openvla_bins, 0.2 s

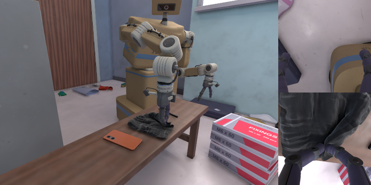R 106 120 605, 8 89 44, 46 -42 78, 0, tips 0 -7 146, 0 8 146. L 517 41 1147, -4 94 34, -85 15 -51, 126, tips 0 75 146, 0 -74 147. Camera 646, 1 -96 -29

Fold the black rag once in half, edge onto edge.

127 128 129 128 128 128 0 128 128 128 128 128 128 128 128 128 128 128 128 255 128 128 128 128 128 128
